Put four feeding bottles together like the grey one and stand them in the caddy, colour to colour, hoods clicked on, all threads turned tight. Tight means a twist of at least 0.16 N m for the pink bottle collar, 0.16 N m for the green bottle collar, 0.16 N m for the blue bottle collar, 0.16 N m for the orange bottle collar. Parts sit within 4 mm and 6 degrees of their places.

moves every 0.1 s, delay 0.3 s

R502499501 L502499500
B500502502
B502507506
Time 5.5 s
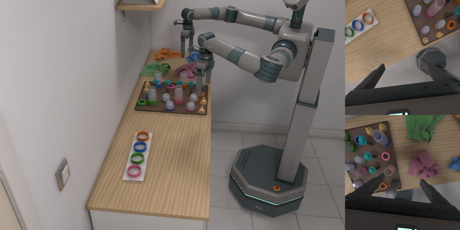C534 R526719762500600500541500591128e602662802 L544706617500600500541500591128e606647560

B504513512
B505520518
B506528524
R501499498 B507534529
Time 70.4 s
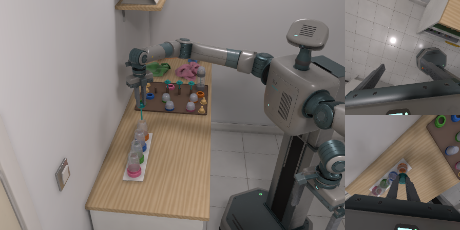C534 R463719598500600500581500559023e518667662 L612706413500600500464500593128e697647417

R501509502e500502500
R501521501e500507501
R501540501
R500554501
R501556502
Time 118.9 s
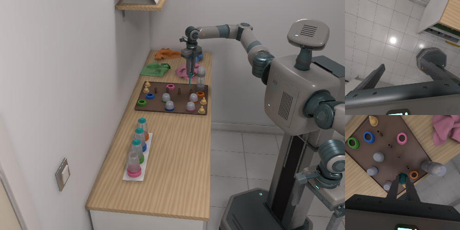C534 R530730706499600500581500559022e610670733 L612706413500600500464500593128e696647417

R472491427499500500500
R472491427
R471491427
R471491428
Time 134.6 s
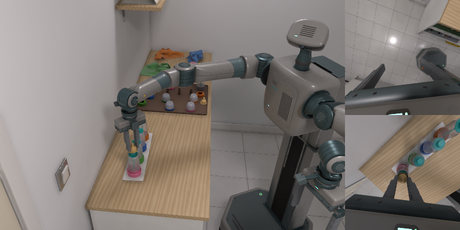C534 R459735531501600500581499559033e518671593 L612706413500600500464500593128e697647417

R501503502
R501508503
R501513503
R501515502
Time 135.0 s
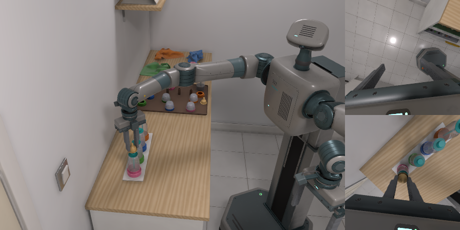C534 R458735531500600500581500559033e518671593 L612706413500600500464500593128e697647417

R501513502
R502510501
R502506501
hold
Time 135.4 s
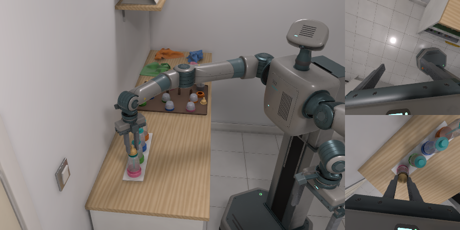C534 R458740531500600500581500559033e517673593 L612706413500600500464500593128e697647417

hold
R501500502
hold
R501500502500500500518
hold
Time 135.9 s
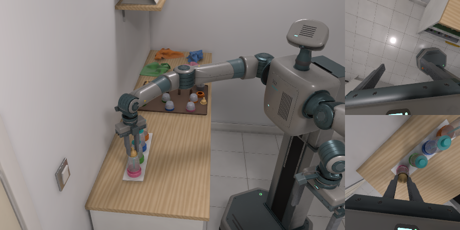C534 R458742531500600500581500559033e517675593 L612706413500600500464500593128e697647417

hold
hold
hold
hold
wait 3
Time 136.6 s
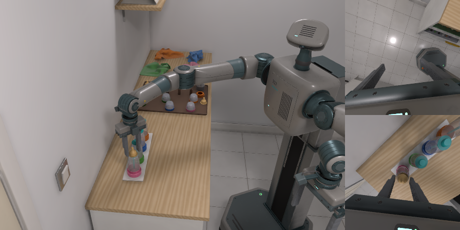C534 R458742531500600500581500559051e517675593 L612706413500600500464500593128e697647417

hold
hold
hold
hold
R502498503
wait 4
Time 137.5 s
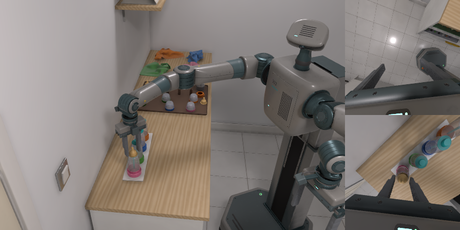C534 R458742531500600500581500559051e517675593 L612706413500600500464500593128e697647417

R502490502500499500500
R503479503500497500500
R507462511500494500500
R514454523500492500500
R522463538499492500500
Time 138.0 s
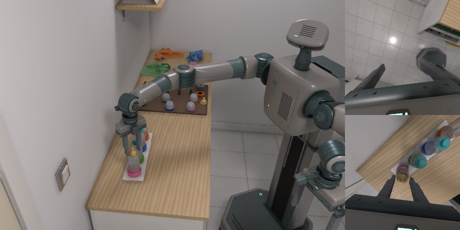C534 R458740531500600500580500560051e517674594 L612706413500600500464500593128e697647417

R529482549499492500500
R534499558500492499500
R539507564500492499500
R542511568500491499500
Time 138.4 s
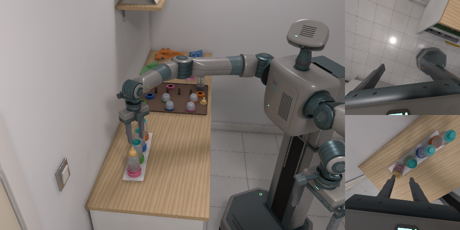C534 R463727539499600500575501566051e514667605 L612706413500600500464500593128e697647417

R544512571500491499500
R544512571500491498500
R544512571501491498500
R543513571501490498500e523508574
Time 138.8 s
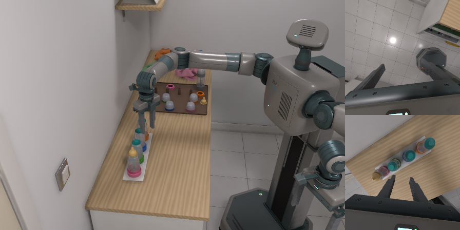C534 R475729561498600500568502573051e512669634 L612706413500600500464500593128e697647417

R543513571501490499500e527507571
R543513571500491499500e532507570
R543513571500491499500e537506569
R543513572500491499500
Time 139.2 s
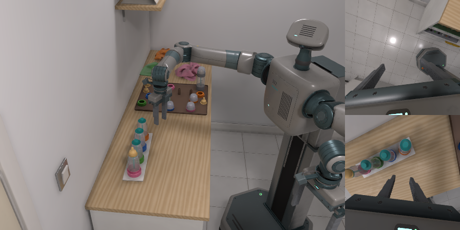C534 R490734585499600500559501581051e518672662 L612706413500600500464500593128e697647417

R543513572501490498500
R543513571501490498500
R543513570501491499500
R543513570500491499500
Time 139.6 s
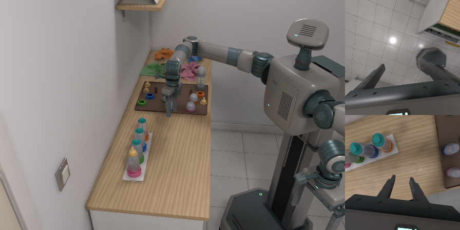C534 R504738609498600499550501587051e530674687 L612706413500600500464500593128e697647417

R543512570500491499500
R543512570500491499500
R543512570501491500500
R543512570501491500500
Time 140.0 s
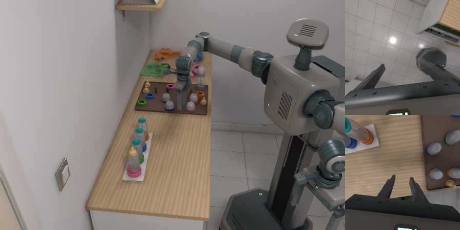C534 R518743633499600500540501592051e550676708 L612706413500600500464500593128e697647417

R542512569501491500500e585494533
R542513569500491499500e587494526
R542515568500491499500e587494519
R542517567500490499500e584492512
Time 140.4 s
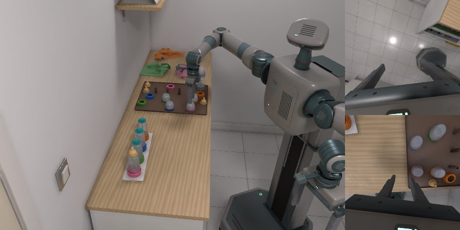C534 R532747657499600500529501596051e577674725 L612706413500600500464500593128e697647417

R540520565501490500500
R534521555501491500500
R525520540501493500500
R514515523
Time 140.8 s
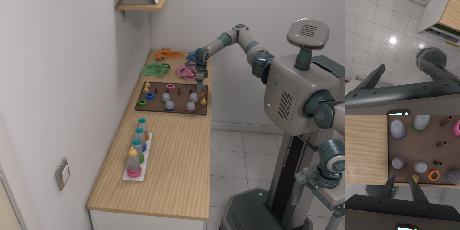C534 R546753680500600499518501598051e608672733 L612706413500600500464500593128e697647417

R506509511
R503504504500499500500
hold
hold
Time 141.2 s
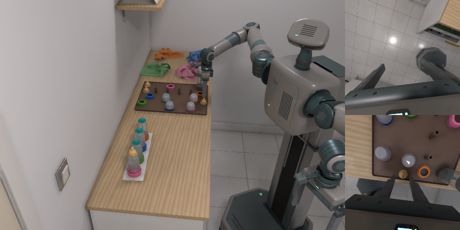C534 R554759694500600500511500599051e625669734 L612706413500600500464500593128e696647417

hold
hold
hold
R500499499
hold
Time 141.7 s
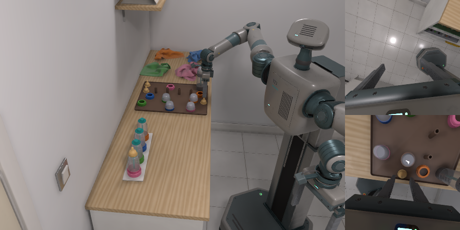C534 R554760694500600500510500599051e626669734 L612706413500600500464500593128e696647417

R500499499
hold
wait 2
R500507500
R501515500e494504500
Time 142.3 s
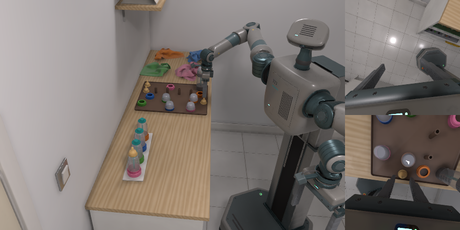C534 R554760694500600500510500599051e626669734 L612706413500600500464500593128e696647417

R501528501e489506500
R501535501e486507500
R501533501e487507500
R501524501
R501513500
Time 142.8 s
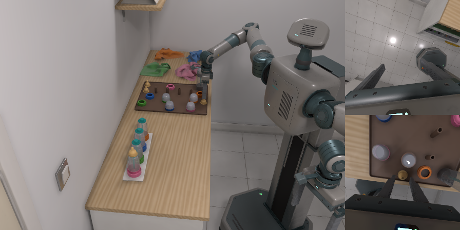C534 R554764694500600500510500599051e624670734 L612706413500600500464500593128e696646417

hold
R501501500501500500500
R501500500501500500479
hold
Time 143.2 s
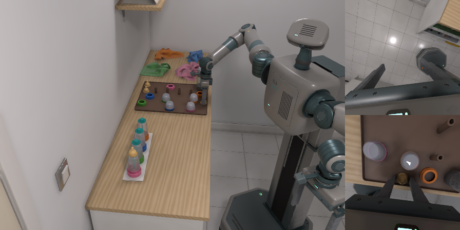C534 R554774694500600500510500599051e620671734 L612706413500600500464500593128e696647417

hold
hold
hold
hold
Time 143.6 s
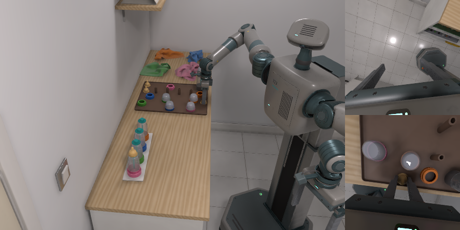C534 R554774694500600500510500599033e620671734 L612706413500600500464500593128e696646417

R501491500
R499481498
R492467487
R483458474
R472458459e460506499
R465464448e443510497
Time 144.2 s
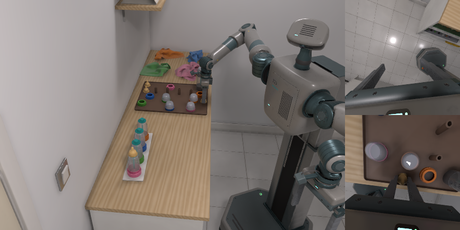C534 R554770693500600500510500599033e620671734 L612706413500600500464500593128e696646417

R460472441e428512492
R459477438
R458481437
R458484437
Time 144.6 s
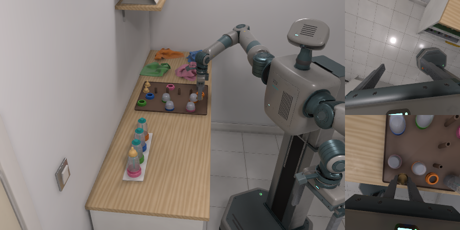C534 R544757679500600501510499599033e610672734 L612706413500600500464500593128e696646417

R458486437
R458486437
R458487436
R458487436e429500453
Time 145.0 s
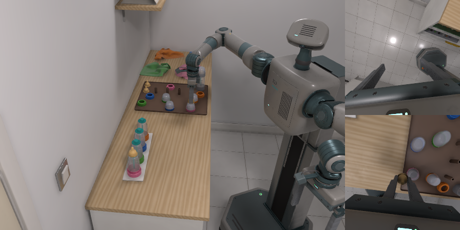C534 R529751657500600501510499599033e582675727 L612706413500600500464500593128e696647417

R457487436e433497448
R457487437
R458487437
R458487437
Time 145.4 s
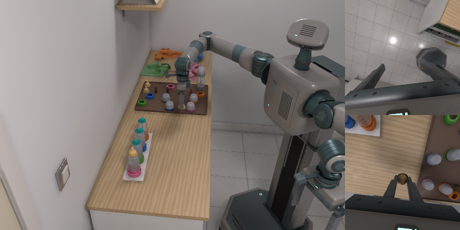C534 R515747635500600501510499599033e555676713 L612706413500600500464500593128e697647417

R458487437
R458487437e458494437
R458487437e462493434
R457487437e467492434
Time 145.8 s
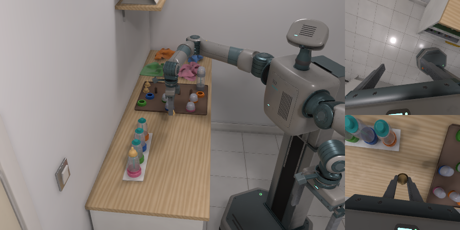C534 R500742613501600501510499599033e535675693 L612706413500600500464500593128e697647417

R457488437
R457488438
R457489438
R457491438
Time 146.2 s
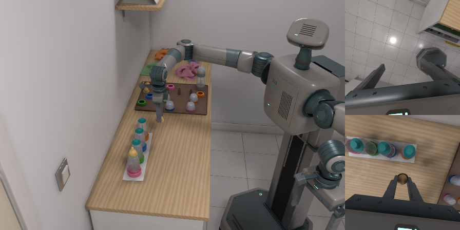C534 R485738591501600501510499599033e521673671 L612706413500600500464500593128e697647417

R458494439
R461498443
R469504457
R479508473
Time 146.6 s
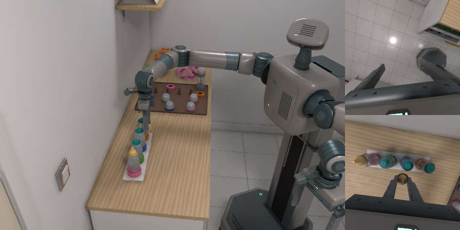C534 R470735568501600501510499599033e514671645 L612706413500600500464500593128e697647417

R489508489
hold
hold
hold
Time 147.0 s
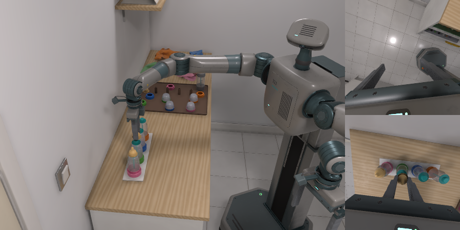C534 R460736553501600501510499599033e512671622 L612707413500600500464500593128e697647417

hold
hold
R501499501
hold
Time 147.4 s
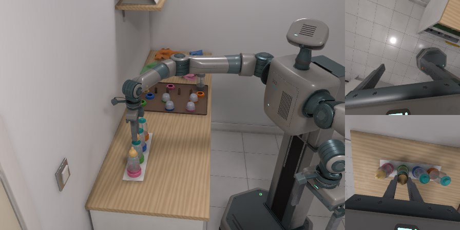C534 R460737553500600500510500599033e512672620 L612706413500600500464500593128e697647417

R501498503
hold
hold
hold
hold
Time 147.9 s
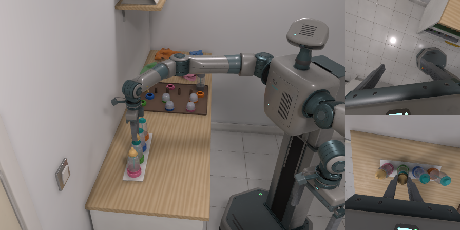C534 R460737553500600501510499599033e512672620 L612706413500600500464500593128e697647417

R501505502
R502510503499500500500
R502515503
R501515503
R501512502
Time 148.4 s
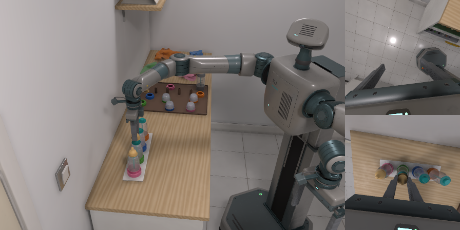C534 R460737553500600501510500599033e512672621 L612706413500600500464500593128e697647417

R501509501
hold
hold
hold
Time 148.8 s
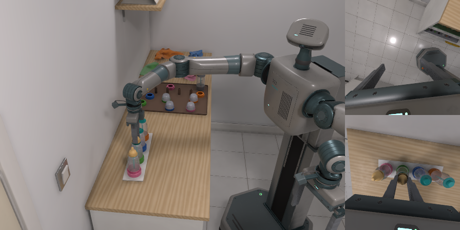C534 R460742554500600500510500599033e512675622 L612706413500600500464500593128e697647417

R501501501500500500517
hold
hold
hold
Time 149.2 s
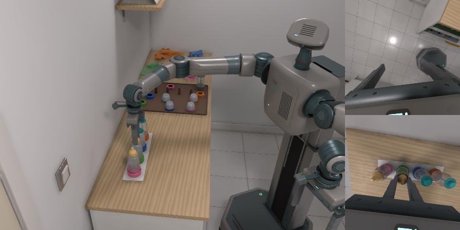C534 R460743554500600500510500599033e512675622 L612706413500600500464500593128e697647417

hold
hold
R501490502
R501479503
R501463510
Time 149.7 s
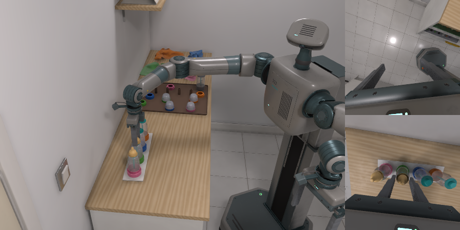C534 R460744554500600500510500599050e512675621 L612706413500600500464500593128e697647417

R502454520500501500500
R503460541500502500500
R505475560500503500500
R505491575500504499500
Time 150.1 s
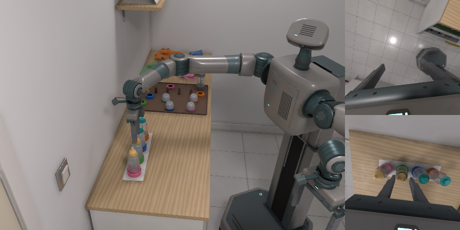C534 R460736555500600500510500599050e512672622 L612706413500600500464500593128e697647417

R505501579500504499500
R506506579500503499500
R506509578500503500500
R506509578500503500500e519504560
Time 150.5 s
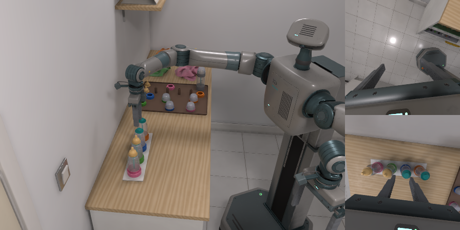C534 R461728575499600500514500599050e513668639 L612706413500600500464500593128e697647417

R506510579500504500500
R506509579
R506510579500503499500
R506510578500503499500
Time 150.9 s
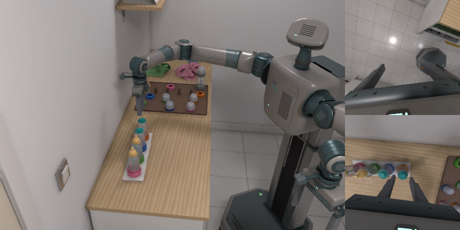C534 R462731602499600500518500598050e518670663 L612706413500600500464500593128e697647417

R506510578500504499500
R506509578500504500500
R506509578501504500500
R506509578501503500500
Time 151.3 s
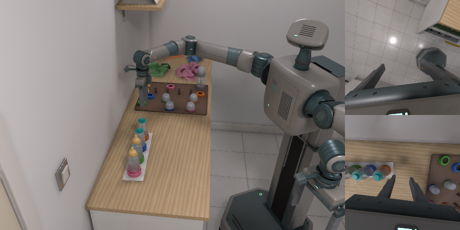C534 R464735629500600499521501598050e528672682 L612706413500600500464500593128e697647417

R506509577500503500500e528502530
R506510577500503500500e527502527
R506511577500503500500e525502525
R506512578501504500500e523503521
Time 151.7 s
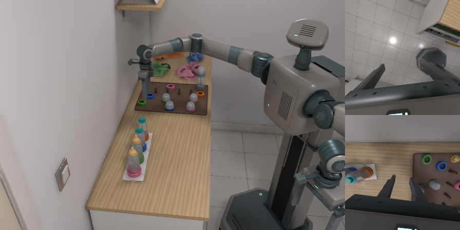C534 R465738655500600500526500597050e538674697 L612706413500600500464500593128e697647417

R506514577501504500500e520503518
R506517576501504500500
R506521574501503500500
R505528569501503501500
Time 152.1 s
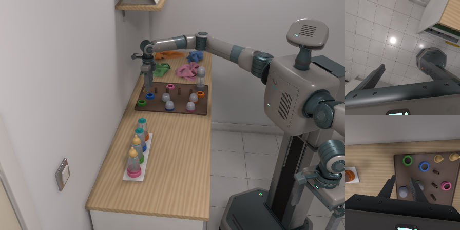C534 R467742682500600499530501596050e547674706 L612706413500600500464500593128e697647417

R505533561501503501500
R503533543501503501500
R502527524
R501517509
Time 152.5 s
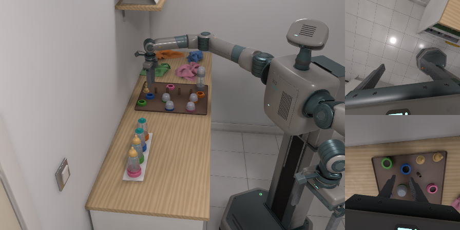C534 R468750707500600499533500594050e552676711 L612706413500600500464500593128e697647417

hold
hold
R501499500500501500500
hold
